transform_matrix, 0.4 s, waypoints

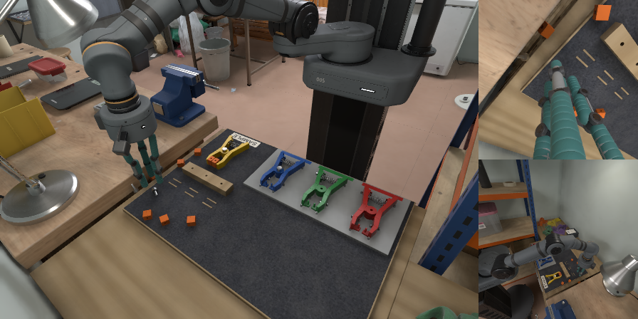R 639 -235 56, 0 0 -100, -99 11 0, 26. Base. Camera 902 260 529, -59 -48 -65, -59 81 -7
matrix: -0.111 -0.994 0.001 0.639 -0.994 0.111 0.000 -0.235 0.000 -0.001 -1.000 0.056; gripper: 0.026
base: 0.000 0.000 0.000

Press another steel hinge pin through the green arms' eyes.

matrix: 0.019 -1.000 0.001 0.641 -1.000 -0.019 0.000 -0.235 0.000 -0.001 -1.000 0.048
